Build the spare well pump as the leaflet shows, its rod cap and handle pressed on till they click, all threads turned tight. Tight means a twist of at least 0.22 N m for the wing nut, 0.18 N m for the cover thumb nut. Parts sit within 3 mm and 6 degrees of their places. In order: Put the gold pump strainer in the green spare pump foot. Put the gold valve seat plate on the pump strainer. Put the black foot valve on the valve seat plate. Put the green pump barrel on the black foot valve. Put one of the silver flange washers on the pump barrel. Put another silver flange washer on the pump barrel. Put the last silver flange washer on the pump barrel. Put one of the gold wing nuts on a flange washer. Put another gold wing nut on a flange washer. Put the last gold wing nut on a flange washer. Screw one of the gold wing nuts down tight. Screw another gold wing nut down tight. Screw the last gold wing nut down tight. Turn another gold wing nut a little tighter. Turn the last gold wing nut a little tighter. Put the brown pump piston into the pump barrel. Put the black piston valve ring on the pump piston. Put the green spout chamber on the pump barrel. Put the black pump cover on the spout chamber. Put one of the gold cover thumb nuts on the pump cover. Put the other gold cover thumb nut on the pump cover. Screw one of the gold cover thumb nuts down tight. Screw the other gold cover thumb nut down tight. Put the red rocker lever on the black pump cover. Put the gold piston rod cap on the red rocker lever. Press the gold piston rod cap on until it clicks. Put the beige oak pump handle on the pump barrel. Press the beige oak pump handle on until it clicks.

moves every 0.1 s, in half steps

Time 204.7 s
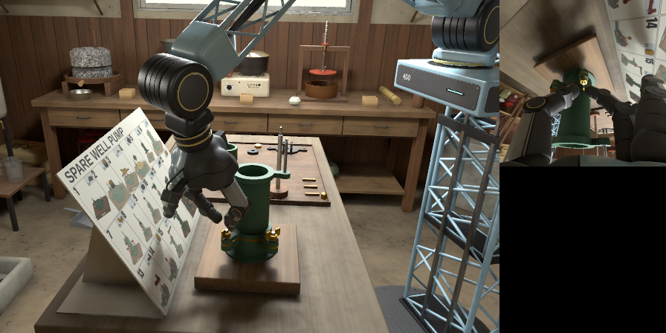C522 R490590419521593530415503552013t500480675i530612668m500517677r470612668e549466464

R502486482491450495500t500487501i500510492m500513501r500511491
R504488482491450495500t500487500m500513500r500506495
R504492480491450493500t500488500i500509493m500512500r500505496
R504490482491450491500t500488500i500505496m500512500r500505496
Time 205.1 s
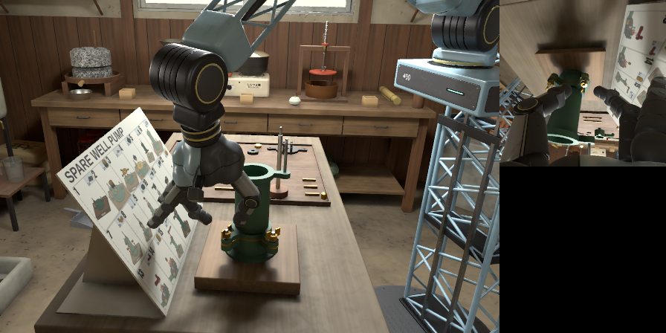C522 R490588415513595529402509515043t500466676i530621661m500532678r470621660e550463465

R504492486491452491500t500488500i500504496m500512500
R504494484493452491500t500488500m500512500
R504496484495450489500t500488500m500511500r500502498
R504496484495450489500t500487500m500511500
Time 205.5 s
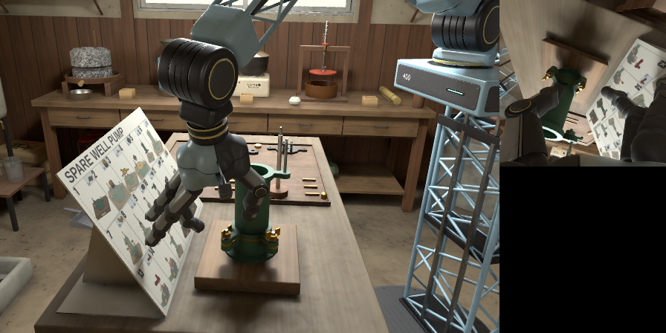C522 R491586411509595529404516477071t500452676i530624657m500547678r470623659e549462466

R504498484495452489500t500487500m500511500
R504498484497452488500t500487500m500512500
R506502485499450488500t500488500m500512500r500503497
R504506484499450488500t500488500m500511500e492516501
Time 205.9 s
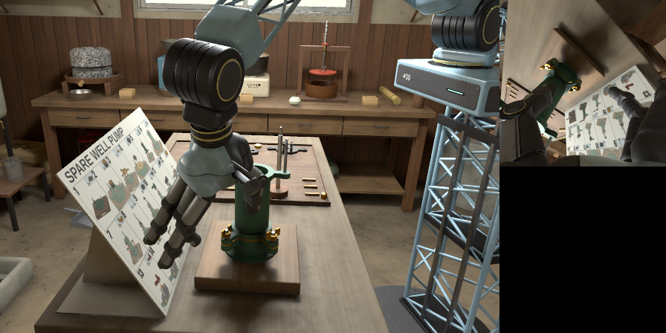C522 R492586408507595530421523443100t500437676i530625657m500561678r470623659e549463466

R506508487501452488500t500488500m500511500
R503512490501452490500t500488500m500511500
R503514490503450490500t500489500m500511500
R503514494505450489500t500489500m500511500
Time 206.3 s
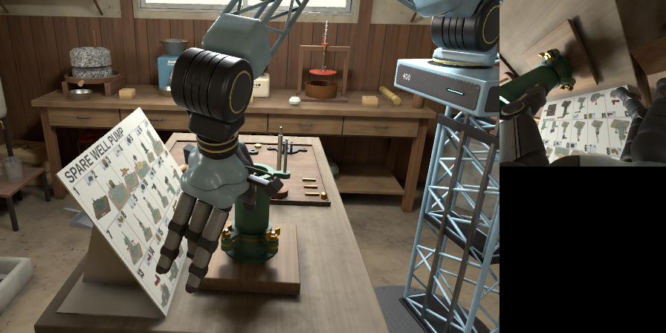C522 R492588406504595532446529421124t500425677i530625657m500573678r470622659e548467465

R502518496505450489500t500488499m500511499
R502520498505450491500t500490500m500511500
R502518498507452493500t500491500m500508500
R502518500509452493500t500494500
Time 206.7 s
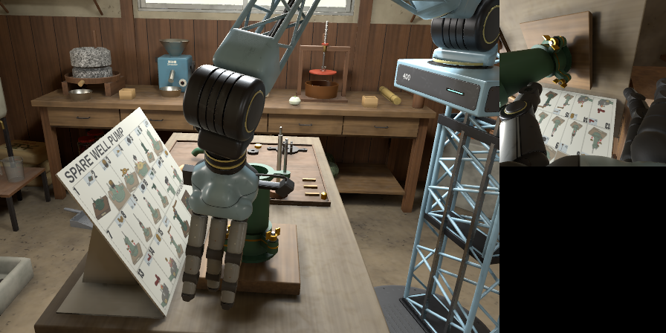C522 R492593405497593537487536408152t500411676i530625657m500590678r470622659e548470463

R504520500509450493500
R504522502509450493500e503506494
R506522503511450495500e503506492
R507526505510454497500e507500491
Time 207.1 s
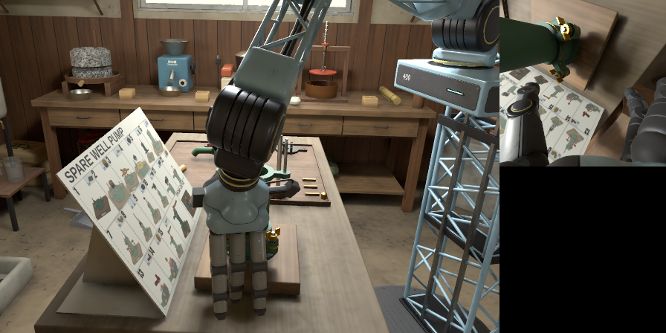C522 R493597405489591541519542411152t500407676i530625657m500590678r470622659e549472461

R511528509506470499500e502498498
R513526514502488500500
R509518511
R504508504500500500500
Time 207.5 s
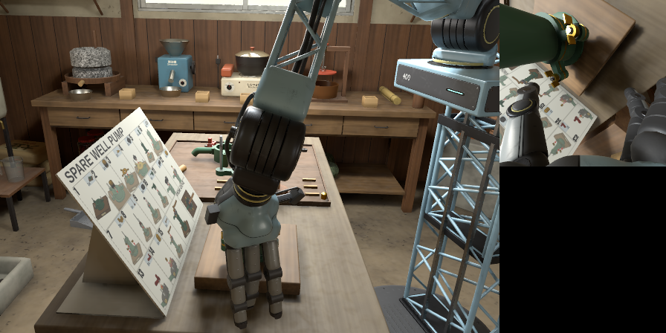C522 R495603407482589542536545418152t500407676i530625657m500590678r470622659e549472461

R504502500
hold
hold
hold
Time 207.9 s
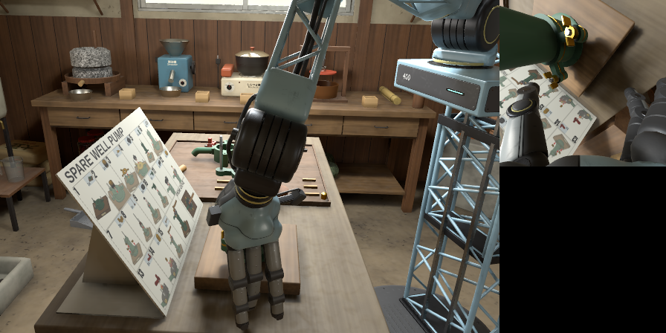C522 R495603407482589542536546419152t500407676i530625657m500590678r470622659e549472460

R502508498
R504518496
R504518496
R504512498
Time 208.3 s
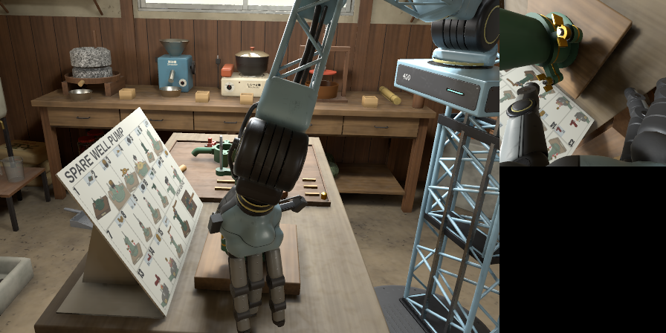C522 R496606406482589542536546419152t500407676i530625657m500590678r470622659e549474459

R513506508
R523502513
R527500509
R528498501
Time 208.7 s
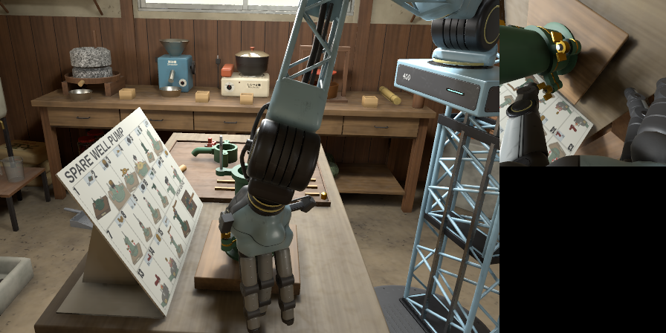C522 R501607408481589542536546419152t500406676i530625657m500590678r470622659e550471460

R527500491
R526502485
R521502478t500503501
R515502476
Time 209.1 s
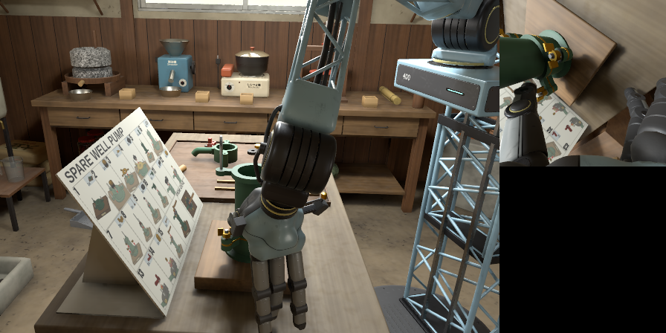C522 R505607405481589542536546419152t500402674i530625657m500590678r470622659e552471458

R510502481t500506502
Rt500508503
Rt500509504
Rt500509504
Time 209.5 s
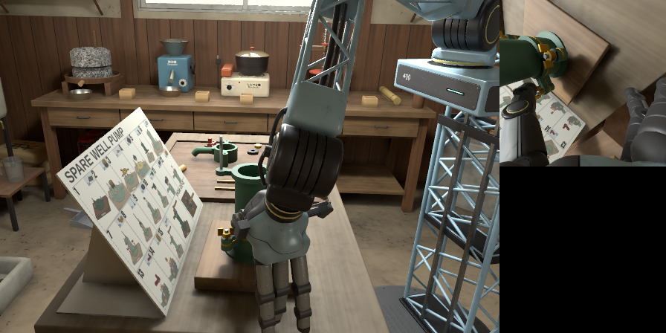C522 R506606403481589542536546419152t500404674i530625657m500590678r470622659e553472456

R498502500t500509503m500498500r500502498
R497500506t500510502m500495500
R495496511t500512502m500492500
R491474509t500513501m500491500
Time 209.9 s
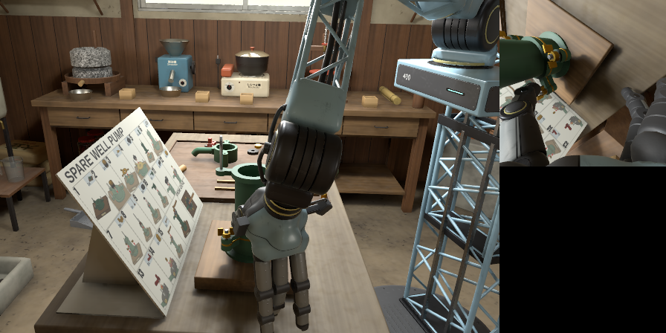C522 R506605405481589543536547419148t500412675i530625657m500583678r470621660e553471456

R488452501t500513501m500490500
R483430494496506502500t500510500m500490499
R478420495496512504500t500507500m500490500e501460524
R474416497493516505500t500506500m500490500
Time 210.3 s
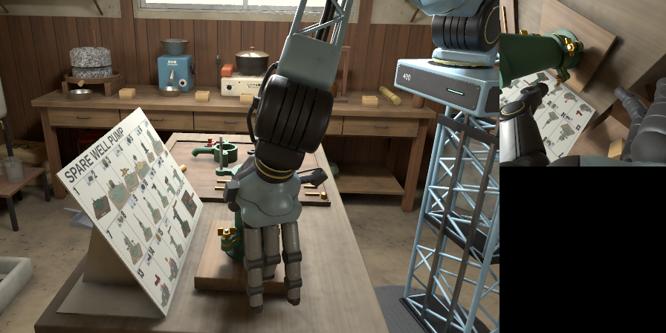C522 R502590404482590541530544416122t500425676i530625657m500570678r470621660e553463460

R472418501493518505500t500506500m500489500
R470418503493520507500t500507500m500489500
R471424505495524509500t500508500m500489500
R471440511492534513500t500508500m500489500
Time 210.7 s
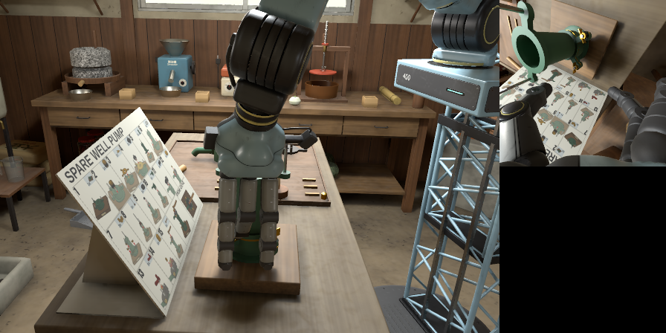C522 R495573405483591539512541410101t500432676i530625657m500556678r470621660e555454465

R470456515490542517500t500509500m500489500
R472464519492544519500t500509500m500489500
R472466519494544521500t500509500m500488500
R476472517495546522500t500509500m500488500e506490501
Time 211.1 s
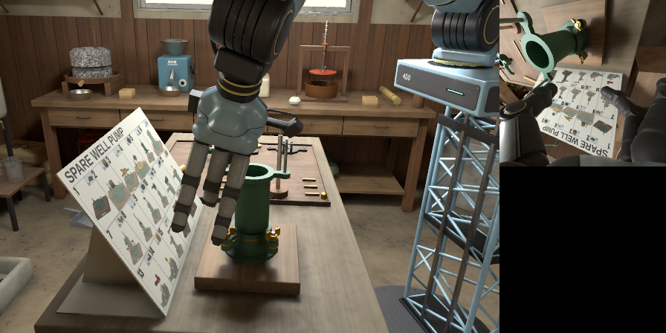C522 R489565409482590539475534409077t500442676i530625657m500542678r470621660e557449467

R478478516497546522500t500509500m500488500e505498494
R480488516499544522500t500509500m500489500
R482498514501544522500t500510500m500489500
R482502514505544523500t500511500m500489500
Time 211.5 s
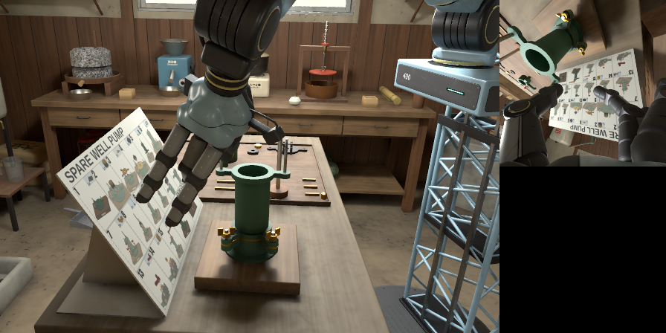C522 R485563412482587545440527425053t500453676i530625657m500529678r470621660e558450464

R483508512508544521500t500511500m500488500
R487528507508540519500t500512500m500494500
R490552501508536517500t500512500m500494500
R490572497508532515500t500512500
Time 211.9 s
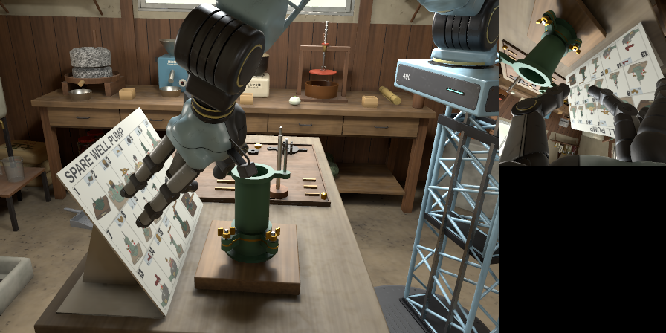C522 R482570413486582555417521448030t500466677i530625657m500519678r470621660e558461456

R493580493509528513500t500512500
R499572492505516509500t500512500
R503556492t500504498i500499501m500494498
R502532496t500510496i500495505m500483493r500499500
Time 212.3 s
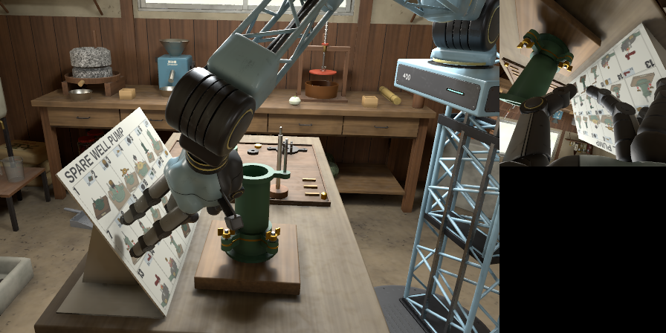C522 R482584412488580559411518457016t500477676i530624657m500516678r470621660e557477449

R502514498t500503500i500501500m500501500r500503497
Rt500505499i500499501m500498499r500503497
R500500500t500500501i500502498m500510503r500503497
R500500502m500506502r500503497
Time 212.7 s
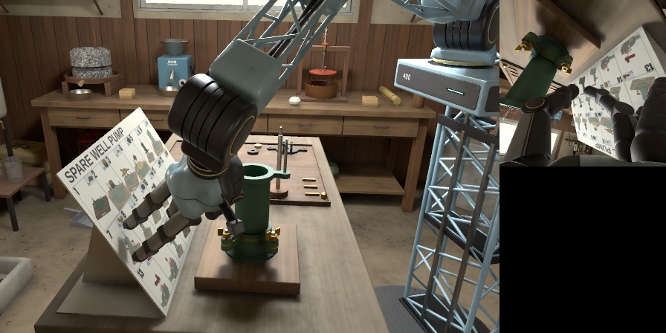C522 R482586411487580559412518457009t500481675i530622659m500514677r470618663e557478449

Rt500499501r500506494
Ri500503497
hold
R504502502
R518514518i500504496e497482510
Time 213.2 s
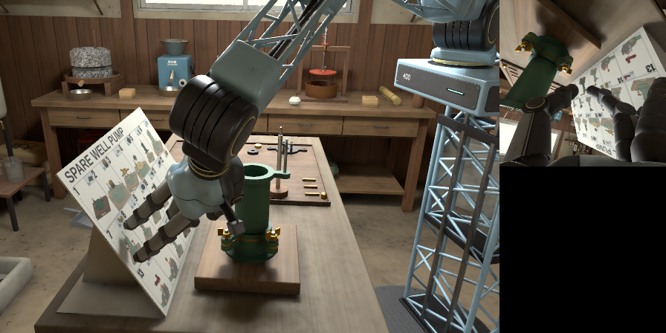C522 R483587412487580559412518457014t500480676i530622660m500517678r470619662e557477449

R534526534e498466516
R538526541
R534520534
R522510521
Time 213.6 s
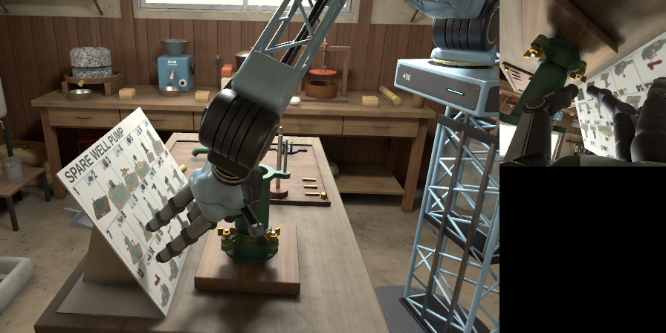C522 R490592419487580559412518457014t500480676i530622659m500517678r470619662e557470452

R509504509
R502500504
hold
R500500500
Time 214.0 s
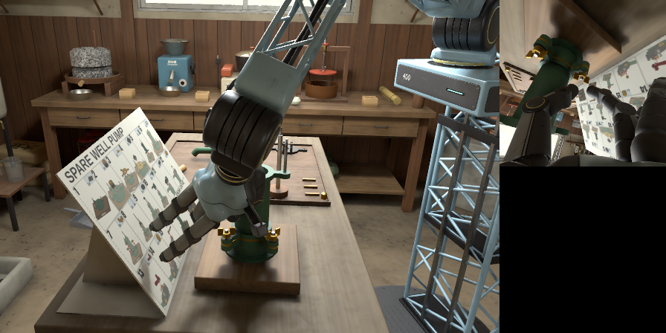C522 R491592420487580559412518457014t500480676i530622659m500517678r470619662e557469452

hold
hold
R502500502500480500500
R503500506500464498500
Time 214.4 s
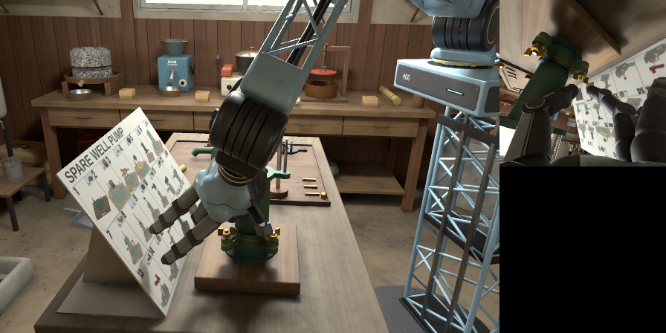C522 R491592420482580557416518448014t500480676i530622659m500517678r470619662e558467452

R506498505500472498500
hold
hold
hold
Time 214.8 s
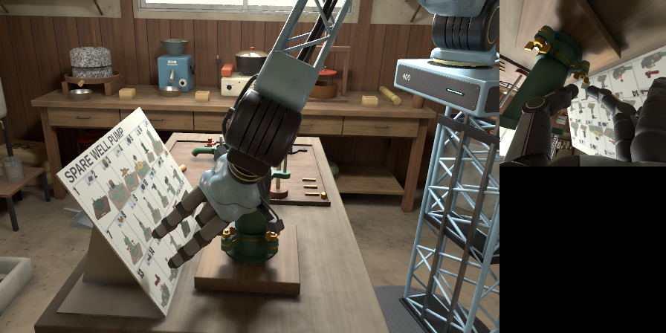C522 R491592421478580556421519442014t500480676i530622659m500517678r470619662e560463453

R506510505
R507524509
R507530509
R505526507500504500500
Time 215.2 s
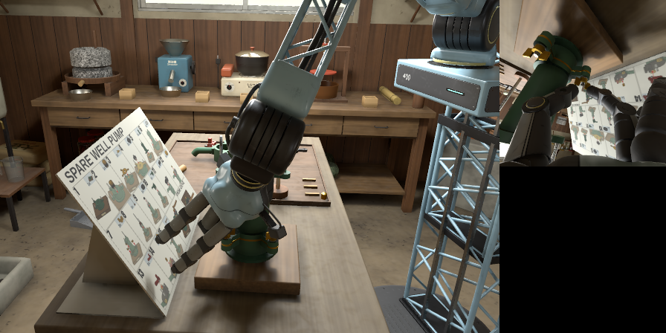C522 R492596421478580556421518442014t500481676i530622659m500518678r470619662e560464452

R501522506500524502500m500501501
R496514504498544504500
R494510501493552505500
R496506502491552509500e476526515
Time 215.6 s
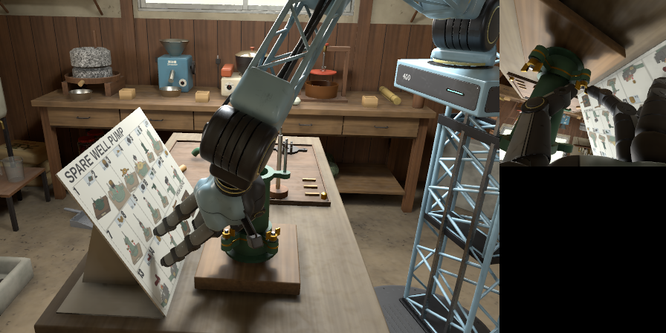C522 R492598422493581558406514468017t500478676i530622659m500518678r470619662e556472452

R498502504483552510500t500502500
R497502506475552509500m500499500
R497500506473552511500m500498500
R497500506474550513500t500504499
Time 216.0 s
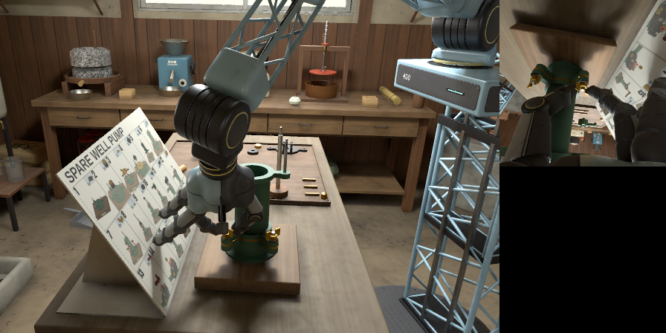C522 R492598422505590544400504504018t500478677i530622659m500519678r470619662e552469459

R500500504483532508500
R500500502494512503500t500505499
Rm500497500
Rt500505498
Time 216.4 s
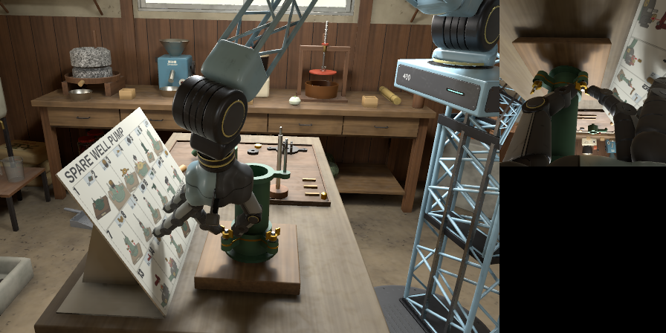C522 R492598422506592539401501513018t500478677i530622659m500519679r470619662e551465462

hold
Rt500506497m500496499
Rt500508497i500502498m500492498
R500502502t500514495i500499500m500482493r500503498
R500502502500504500500t500521491i500496503m500471486r500499501
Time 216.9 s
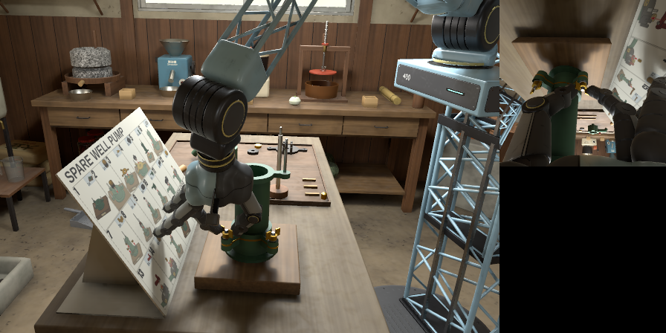C522 R492598423506592539401501513015t500480676i530620661m500518678r470619662e551465462

R500502502498522502500t500524489i500494505m500466482r500495504
R500500502496542502500t500520490i500495504m500469484r500492506
R498498500498552502500t500518492i500496503m500471486r500492506
R498498500500554500500t500516493i500496503m500473487r500493505
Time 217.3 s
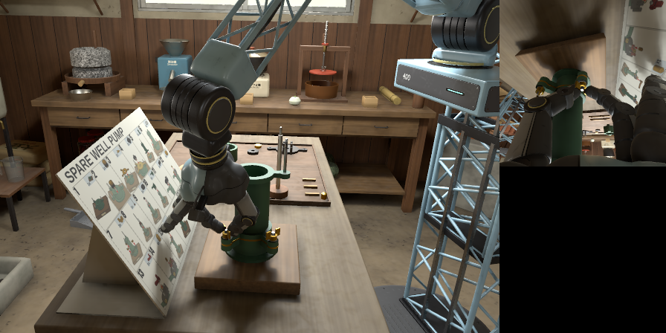C522 R491598423514593535407500537007t500484674i530612667m500515677r470613667e549466463

R498498500498554500500t500515494m500475488r500494504
R496500502498554500500t500514494i500497502
R496500502500554498500m500477489r500497502e478518520
R498500500502550496500t500514494m500478490r500497502
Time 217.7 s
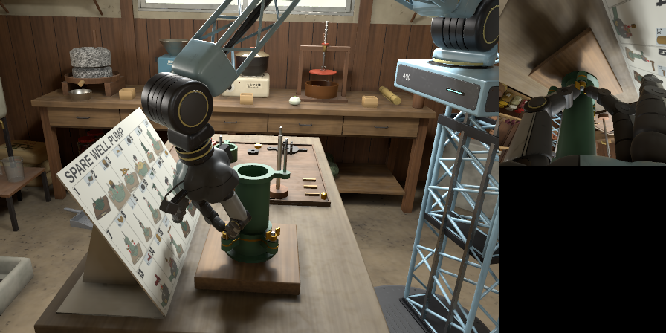C522 R491598423526593527428500569009t500483675i530608670m500515677r470607671e546470466

R498500500502532496500t500513494
R498500500500514498500m500479491
hold
R500500498
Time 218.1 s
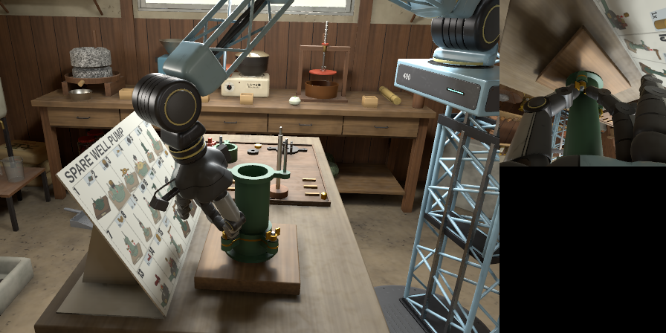C522 R491598423531592524437500578009t500483675i530608670m500515677r470605672e544471468

R500500498500498500500t500510496m500484494
R500500496498474502500t500504499m500494498
R503498494498454502500t500499500m500501500
R501486494498464502500
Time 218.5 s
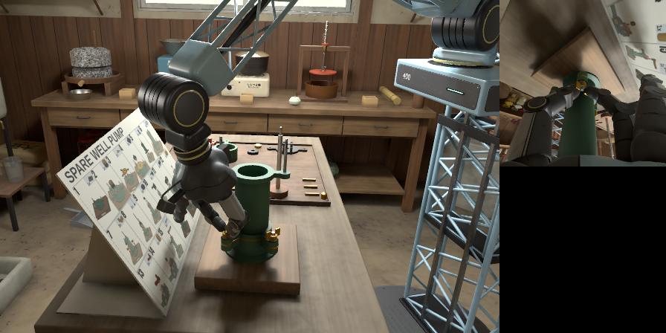C522 R491598423525592529424500565009t500483675i530608670m500515677r470605672e546469466

R497472490500484502500t500498500
R491464477498484500500t500498500m500501500
R488468460496470498500t500496500i500505497m500504500r500506496
R492482449494450497500t500492500i500509493m500508500r500511493
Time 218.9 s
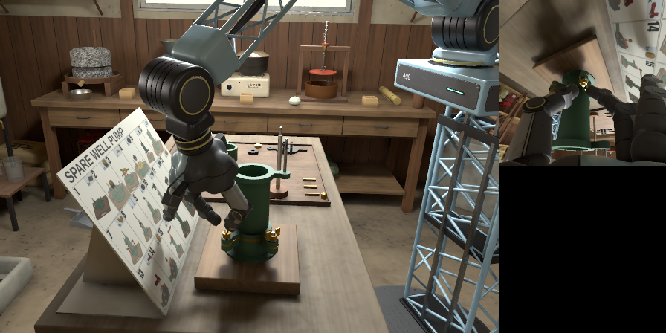C522 R490592419521593530416501554013t500481676i530608670m500517677r470605672e548468464

R500496444491432495500t500490500i500511491m500511501r500510493
R508504449491426493500t500488500i500510492m500512501r500508494
R513508455491426493500t500488500i500508494m500512500r500505496e509498489
R522510462493426491500t500488500i500506495m500512500r500505496e508490497
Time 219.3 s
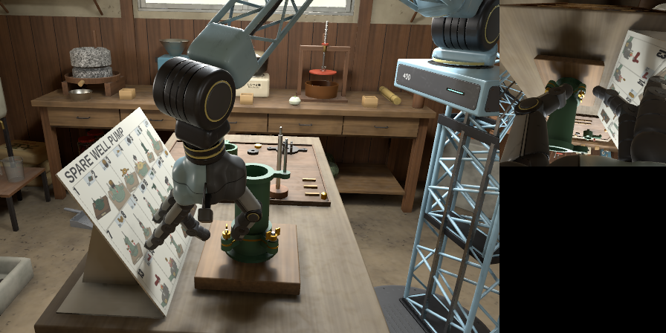C522 R490592407508594532400508499040t500468676i530617663m500531678r470616665e551469460

R530508469495426491500t500488500i500505496m500512500r500505496e512480499
R537506478495426489500t500488500i500506495m500512500r500505496e512472503
R540506486497426488500t500488500m500512500r500505496e509470507
R539504492499426488500t500487500m500511500r500505496e509468511
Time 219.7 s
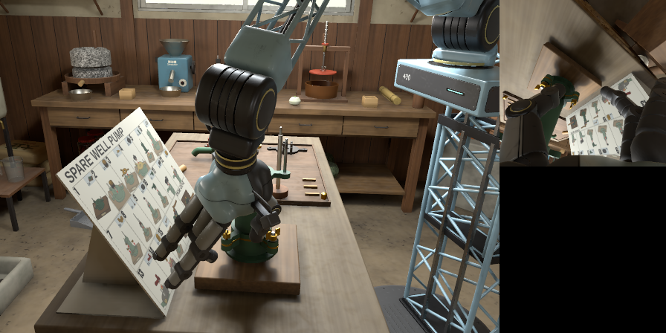C522 R497594401497595530418515445068t500454676i530624658m500545678r470621660e553464460

R541504495501426490500t500487500m500511500e507470513
R543504497501426488500t500487500m500511500e505472513
R540504501503426488500t500488500m500512500e505474513
R538504504505426491500t500488500m500512500
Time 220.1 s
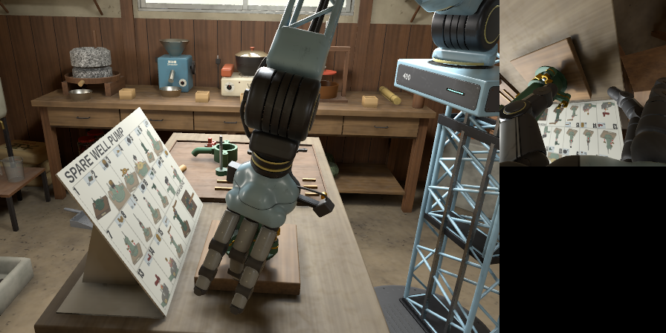C522 R506595401489595528462521410096t500440676i530624658m500559678r470624657e554458463

R538504504507426491500t500488500m500511500
R540504507509426493500t500488500m500511500
R539504509509428493500t500487500m500511500
R539504511511428495500t500488500m500511500e507474513
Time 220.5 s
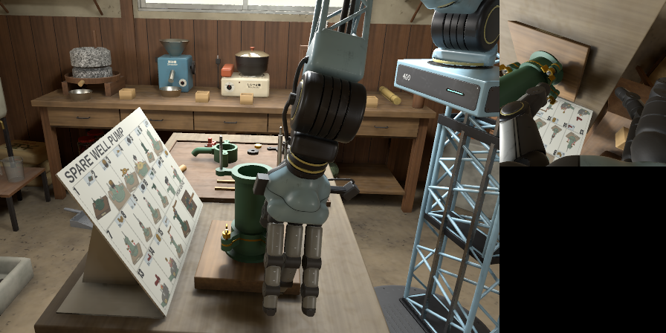C522 R514596402479595524518528406125t500426676i530624658m500574678r470625657e556452465

R539504515510426497500t500487500m500511500
R540504517510426497500t500488500m500511500
R540504519512426499500t500491500m500509500
R540504521512426501500t500494500
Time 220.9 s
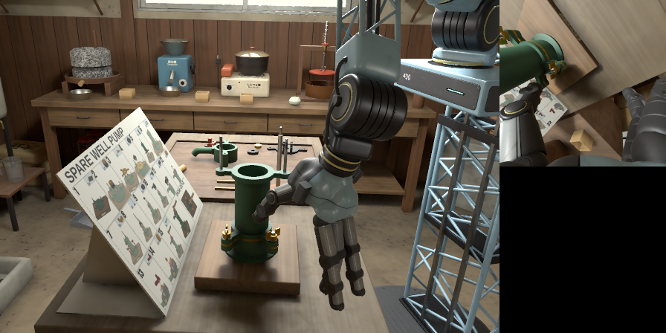C522 R523597405468593517566535433152t500411676i530624658m500589678r470625657e559445467

R539506525510428503500m500502500e517468512
R539506529509428505500e519466512
R541506533509428505500t500499500e523466511
R541506533507430507500e523466509
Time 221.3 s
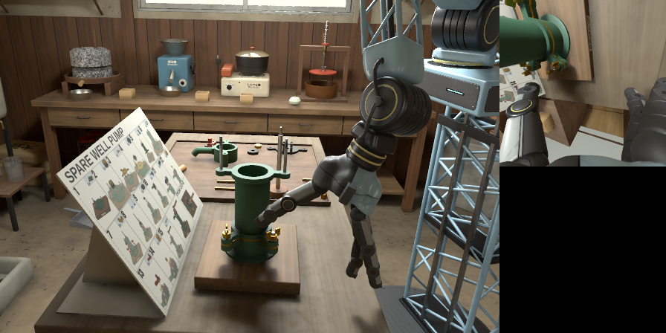C522 R531598410459591504589541481152t500407676i530624658m500591678r470625657e564438469

R538510535505434507500e537466494
R530516540505448507500e534476488
R521522541504466504500e508494499
R510520531502482502500
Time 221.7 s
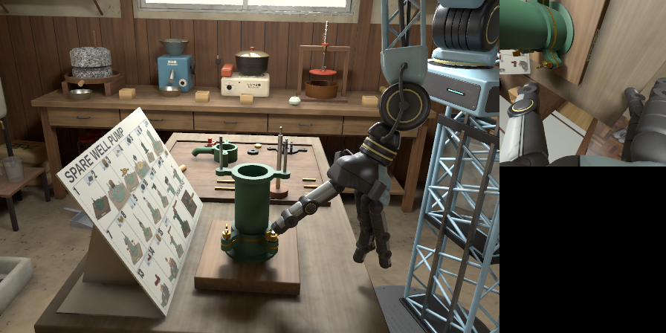C522 R538601418456589490587545519152t500407676i530624658m500591678r470625657e569433468

R502512516500492500500
R503504506
R502500502500500500500
hold
